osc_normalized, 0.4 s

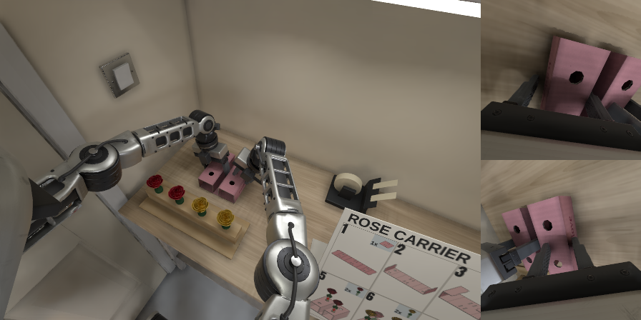R 616 37 58, 9 41 -91, 2 -91 -41, 39. L 618 138 22, -1 -20 -98, 2 -98 20, 77. Camera 227 -150 655, 57 29 -77, 47 -88 2

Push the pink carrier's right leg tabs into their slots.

[0.001, -0.003, -0.003, -0.008, -0.004, 0.000, 0.29, 0.002, -0.020, -0.004, -0.022, 0.001, 0.002, -0.42]
